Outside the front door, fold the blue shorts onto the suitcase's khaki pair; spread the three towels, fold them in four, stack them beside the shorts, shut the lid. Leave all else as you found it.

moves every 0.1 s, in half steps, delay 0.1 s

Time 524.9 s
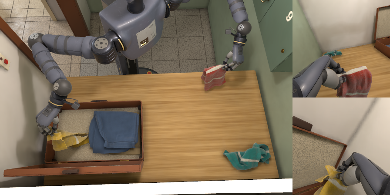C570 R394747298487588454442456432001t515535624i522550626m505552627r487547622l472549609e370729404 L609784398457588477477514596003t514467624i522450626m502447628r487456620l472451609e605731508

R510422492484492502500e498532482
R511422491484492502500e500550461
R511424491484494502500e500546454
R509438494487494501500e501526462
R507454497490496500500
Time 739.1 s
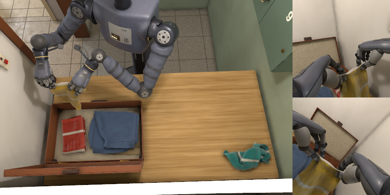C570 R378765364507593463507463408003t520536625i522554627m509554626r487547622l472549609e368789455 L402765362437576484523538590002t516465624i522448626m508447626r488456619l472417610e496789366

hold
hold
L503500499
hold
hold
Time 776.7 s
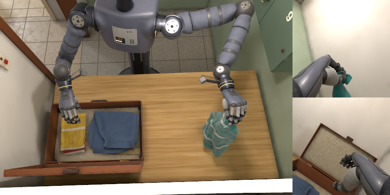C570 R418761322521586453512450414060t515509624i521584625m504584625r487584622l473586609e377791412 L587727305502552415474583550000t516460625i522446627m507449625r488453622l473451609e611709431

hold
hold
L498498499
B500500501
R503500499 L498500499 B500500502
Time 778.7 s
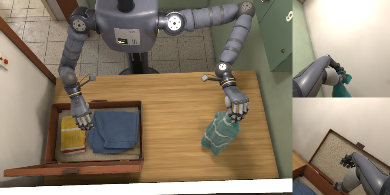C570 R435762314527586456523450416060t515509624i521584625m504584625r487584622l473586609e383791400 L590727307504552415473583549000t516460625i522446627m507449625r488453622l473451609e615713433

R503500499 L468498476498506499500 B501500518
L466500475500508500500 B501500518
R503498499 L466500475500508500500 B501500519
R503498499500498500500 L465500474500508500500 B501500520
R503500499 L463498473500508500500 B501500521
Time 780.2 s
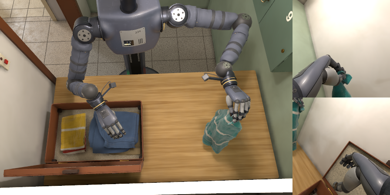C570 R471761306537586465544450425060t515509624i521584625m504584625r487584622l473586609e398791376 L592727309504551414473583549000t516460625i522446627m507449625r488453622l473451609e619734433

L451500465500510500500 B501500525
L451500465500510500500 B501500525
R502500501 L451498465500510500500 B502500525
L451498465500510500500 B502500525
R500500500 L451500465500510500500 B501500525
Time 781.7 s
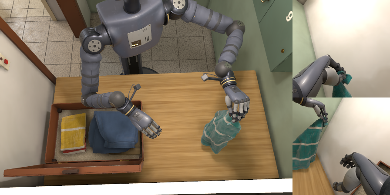C570 R510761308545586476563450440060t515509624i521584625m504584625r487584622l473586609e421791354 L591727308505552414473583549000t516460625i522446627m507449625r488453622l473451609e615745432

R498500499 L455500467500510500500 B502500522
R498502499 L457500466500508500500 B501500521
R497500501500502500500 L458498469500508500500 B500500520
R494498501 L459496472500508500500e489496466 B501500520
L460498473500508500500e490494469 B501500519
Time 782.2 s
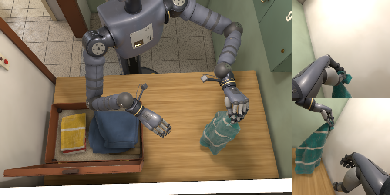C570 R520761310547586480567450445060t515509624i521584625m504584625r487584622l473586609e428791349 L590727307504552415473583549000t516460625i522446627m507449625r488453622l473451609e612747431

R498500499 L461500471500508500500e490498472 B501500519
R498502499 L463500473500508500500 B501500518
R496500499 L465500474500508500500 B501500517
R496498499 L465500474500508500500 B501500515
R496498499500502500500 L465498477500508500500 B501500515
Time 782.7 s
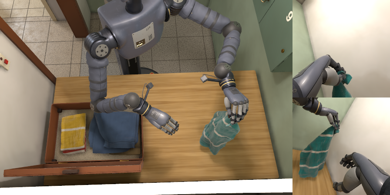C570 R529762312548586483571450449060t515509624i521584625m504584625r487584622l473586609e435791346 L589727306503552415474583550000t516460625i522446627m507449625r488453622l473451609e610746431

R496500499 L467498478500506500500 B500500514
R496500499 L470500480500506500500 B500500514
L473500482498506499500 B501500512
R496498499 L473498482498506499500 B501500511
R497500498 L476500482500504500500e493494481 B500500510
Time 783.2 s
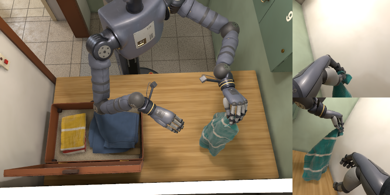C570 R534761314549586485573450452060t515509624i521584625m504584625r487584622l473586609e439791343 L588727306503552414474583549000t516460625i522446627m507449625r488453622l473451609e608747431

R497500498500502500500 L478500483500504500500 B500500510
R496500499 L480498487500504500500 B501500509
R496500499 L481498489500504500500 B501500507
R497500498 L483500489500504500500 B500500506
R494500498 L485500487 B500500505
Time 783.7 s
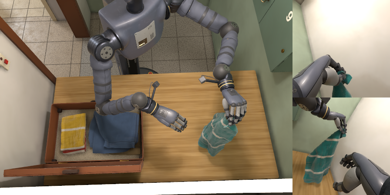C570 R538761315549586486574451454060t515509624i521584625m504584625r487584622l473586609e442791342 L587727305502552414475583550000t516460625i522446627m507449625r488453622l473451609e607746431

R494500498500502500500 L485498490500502500500 B500500504
R494500498 L489498495500502500500 B500500503
R496500499 L493500496
R496500499 L495500497500502500500
R497500498 L495500497
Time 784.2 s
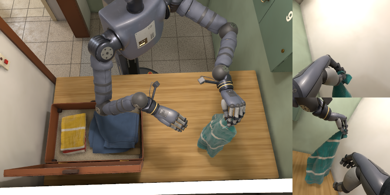C570 R538761315549586486574450454060t515509624i521584625m504584625r487584622l473586609e442791341 L585727304501552415475583550000t516460625i522446627m507449625r488453622l473451609e606746430

R497500498500502500500 L495498497
hold
hold
L499500502
hold
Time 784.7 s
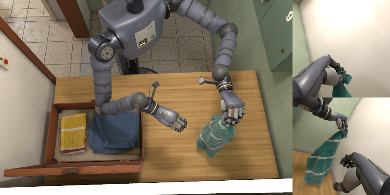C570 R537762315549586486573451454060t515509624i521584625m504584625r487584622l473586609e442791342 L585727303501552415475583550000t516460625i522446627m507449625r488453622l473451609e606746429

hold
hold
hold
hold
hold
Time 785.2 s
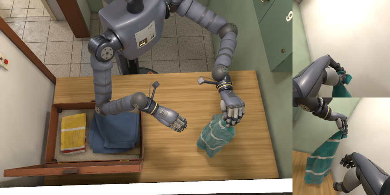C570 R537762315549586486573451453060t515509624i521584625m504584625r487584622l473586609e442791342 L584727303501552415475583550000t516460625i522446627m507449625r488453622l473451609e605746429

hold
hold
hold
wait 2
Re488490489
Re462470470
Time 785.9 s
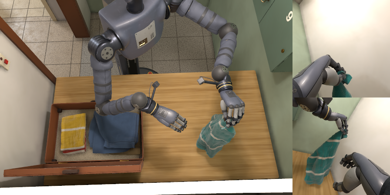C570 R537762315549586486573451453060t515509624i521584625m504584625r487584622l473586609e442791342 L584727303501552415475583550000t516460625i522446627m507449625r488453622l473451609e605746429

Re446450454
Re443440452
Re448436455
Re453434459
Re460434463
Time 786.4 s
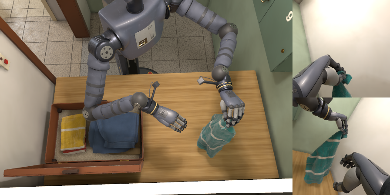C570 R537762315549586485573451453060t515509624i521584625m504584625r487584622l473586609e430778331 L584727303501552415475583550000t516460625i522446627m507449625r488453622l473451609e605746429

Re465434467
Re470434470
Re477444477
hold
hold
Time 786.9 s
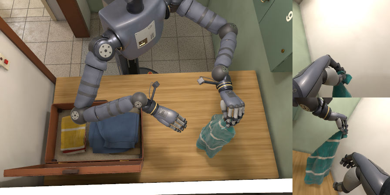C570 R537762315549586485573451453060t515509624i521584625m504584625r487584622l473586609e421761322 L584727303501552415475583550000t516460625i522446627m507449625r488453622l473451609e606746429

hold
hold
R497506498504498501500 L499488504500504500500
R494512494509498501500 L499476512500508500500
R491518489516498501500 L499462519500514500500
R489524488521496502500 L499456523500518500500
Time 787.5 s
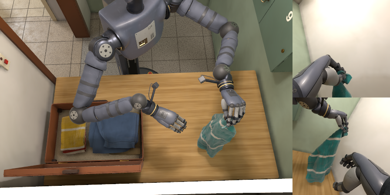C570 R537763314549587489574452453060t515509624i521584625m504584625r487584622l473586609e419760322 L584724304498552415477583551000t516460625i522446627m507449625r488453622l473451609e607743430

R489526488521496502500 L499454526500520500500
R490526486521496502500 L499460526500520500500
R493526488521498502500 L497470527500520500500
R497528491520500499500 L495482528500522500500
R499528494518502498500 L495492528500522500500
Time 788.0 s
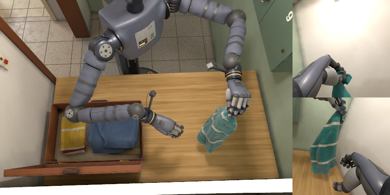C570 R534770312547588507576463447060t515509624i521584625m504584625r487584622l473586609e415757323 L583714311483552416486583554000t516460625i522446627m507449625r488453622l473451609e612730438

R501526496516502498500 L497498529500522500500
R503526495516502498500 L494500530500524500500
R503528495517500497500 L494498530500524500500
R502528494517500497500 L494498530500522500500
R501526496518502498500 L494500530502522501500
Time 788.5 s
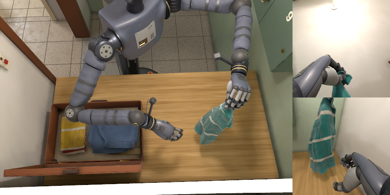C570 R535777311549585521575471440060t515509624i521584625m504584625r487584622l473586609e414759325 L581713319466552421498583556000t516460625i522446627m507449625r488453622l473451609e614717447

R501526496518502498500 L494500530502522501500
R502526494516500498500 L494500530500522500500
R503526495516500498500e503502499 L493500529500524500500
R503526495518502498500 L493500529501524498500
R502526494518502498500 L493500529501522498500
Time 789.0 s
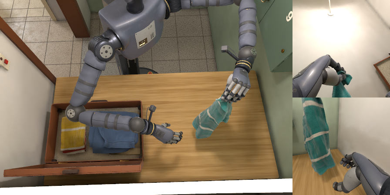C570 R535785310551579534574480436060t515509624i521584625m504584625r487584622l473586609e414761325 L579713327450551430509583555000t516460625i522446627m507449625r488453622l473451609e613707451

R501528496517500497500 L493500529500522500500
R501528496516500498500 L493500529500524500500
R501526496517502500500 L494498527500524500500
R502528497518502498500 L494498527500522500500
R502528494517500497500 L494500527500522500500
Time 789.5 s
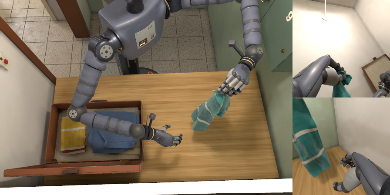C570 R536792309552572546573490433060t515509624i521584625m504584625r487584622l473586609e416764326 L577713336437552442521583552000t516460625i522446627m507449625r488453622l473451609e613703452

R502526494516500498500 L491500528500524500500
R501526496516502498500 L492500526500522500500
R501522498514502497500 L494500523500518500500
R501516498510500500500 L496500517500512500500
R501508498 L497500508500508500500
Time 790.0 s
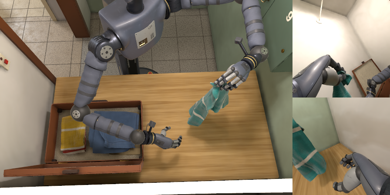C570 R536798308555563555572498431060t515509624i521584625m504584625r487584622l473586609e418768328 L574713343427552456530583547000t516460625i522446627m507449626r488453622l473451609e612703451

L501500503
R500500500500500500500
hold
hold
hold
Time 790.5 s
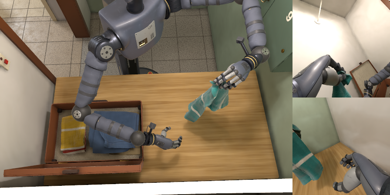C570 R537799308554562557573500431060t515509624i521584625m504584625r487584622l473586609e419769328 L574713344425552458532583546000t516460625i522446627m507449626r488453622l473451609e612703450

hold
hold
hold
hold
hold
